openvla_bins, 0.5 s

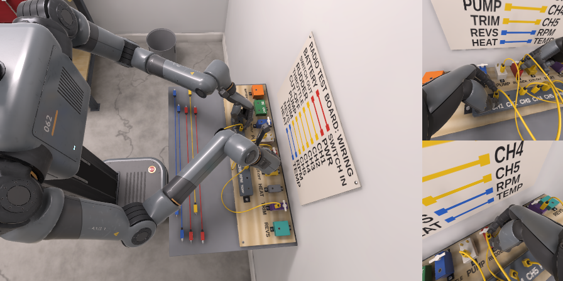R 207 44 839, 18 -24 95, 70 71 5, 0, tips 11 37 123, 24 54 124, 6 45 63, -14 43 57. L 114 -58 895, -5 87 50, -97 8 -24, 3, tips 15 -33 123, 25 -61 125, 6 -45 63, -14 -43 57. Base. Camera 850, 5 -38 -92

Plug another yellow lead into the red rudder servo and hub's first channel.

126 130 128 128 128 128 0 128 128 128 128 128 128 128 128 128 128 128 128 128 128 128 128 128 128 25 129 130 128 128 125 129 128 129 135 128 130 135 128 128 128
